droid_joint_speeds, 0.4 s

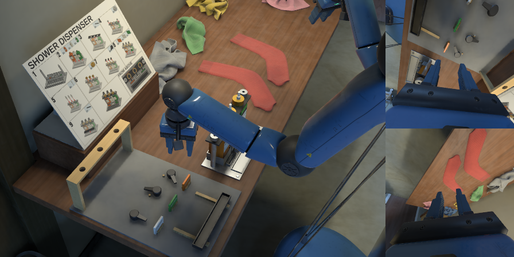R joints 39 -5 142 0 -112 0, 348 -436 1120, 33 -27 -90, 64 77 0, 32. L joints -2 17 90 6 -105 -70, 541 180 976, 2 -10 -100, 96 29 -1, 44. Torso joints 815. Base. Camera 137 928 1910, 31 -63 -71, -89 -45 1

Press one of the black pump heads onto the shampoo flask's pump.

[0.00, 0.00, 0.00, 0.00, 0.00, 0.00, 0.66, 0.42, 0.08, -0.52, 0.00, 0.60, 1.13, 0.53, 0.000, 0.000, 0.000, 0.000]
